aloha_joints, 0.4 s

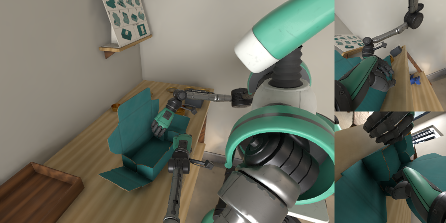R joints 35 43 -35 109 69 -63 -68, 501 -114 34, 45 2 -89, -10 99 -3, 0, tips 18 44 123, 21 57 126, 5 52 124, -12 47 121, -24 50 109. L joints 43 51 -76 126 50 -11 -6, 335 -71 47, 18 -58 -79, -22 76 -61, 15, tips 15 -32 124, 21 -62 125, 4 -62 125, -12 -63 122, -27 -64 109. Torso joints 216. Base. Camera 126 541 628, 38 -76 -52, -90 -44 -1
[0.748, 0.888, -1.321, 2.197, 0.879, -0.185, -0.110, 0.16, 0.015, -0.032, 0.124, 0.021, -0.062, 0.125, 0.004, -0.062, 0.125, -0.012, -0.063, 0.122, -0.027, -0.064, 0.109, 0.604, 0.758, -0.608, 1.909, 1.211, -1.105, -1.188, 0.00, 0.018, 0.044, 0.123, 0.021, 0.057, 0.126, 0.005, 0.052, 0.124, -0.012, 0.047, 0.121, -0.024, 0.050, 0.109, 0.216, 0.000, 0.000, 0.000]

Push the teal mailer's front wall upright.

[0.765, 0.886, -1.332, 2.189, 0.893, -0.182, -0.113, 0.16, 0.015, -0.031, 0.125, 0.021, -0.062, 0.126, 0.004, -0.062, 0.125, -0.012, -0.063, 0.122, -0.030, -0.066, 0.109, 0.419, 0.827, -0.589, 2.032, 1.005, -0.819, -1.249, 0.00, 0.021, 0.079, 0.101, 0.019, 0.031, 0.114, 0.005, 0.045, 0.120, -0.012, 0.044, 0.119, -0.027, 0.051, 0.109, 0.216, 0.000, 0.000, 0.000]
